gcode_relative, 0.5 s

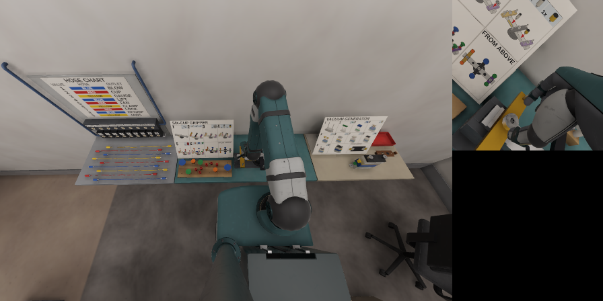R 471 61 128, 0 0 -100, 99 11 0, 27, tips 15 18 125, 15 77 126, 6 43 76. Head 0 62. Camera 4 173 1037, 47 0 -88, 0 -100 0

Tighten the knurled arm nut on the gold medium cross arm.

G91 G1 X0.0 Y0.0 Z0.0 A0.0 B0.0 C0.0 S96.0
M100 (thumb) -0.1 -24.3 -3.0
M100 (index) 8.1 22.9 -3.0
M100 (middle) 0.5 60.9 44.1
